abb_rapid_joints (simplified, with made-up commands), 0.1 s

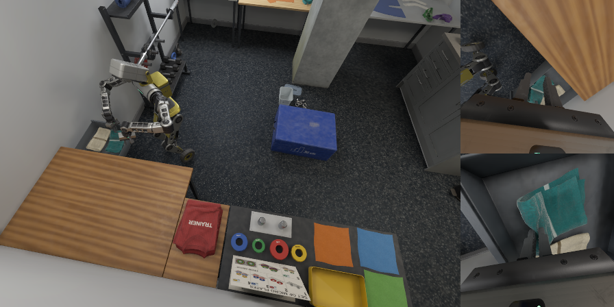R joints 66 36 -88 100 62 -69 -60, 456 -104 797, 19 14 -97, 78 58 24, 7. L joints 119 69 -112 115 -83 73 -63, 435 271 1011, 26 -16 -95, 91 -30 30, 26. Torso joints 398. Base. Camera 436 1407 2361, -34 -34 -87, -73 68 2
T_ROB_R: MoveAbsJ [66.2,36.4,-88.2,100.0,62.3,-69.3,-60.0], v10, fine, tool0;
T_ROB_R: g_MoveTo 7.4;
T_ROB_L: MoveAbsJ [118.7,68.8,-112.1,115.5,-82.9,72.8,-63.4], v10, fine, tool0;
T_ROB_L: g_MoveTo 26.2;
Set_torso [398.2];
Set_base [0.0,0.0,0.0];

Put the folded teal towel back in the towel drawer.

T_ROB_R: MoveAbsJ [65.6,35.8,-89.1,98.8,62.7,-70.2,-60.9], v100, fine, tool0;
T_ROB_R: g_MoveTo 4.2;
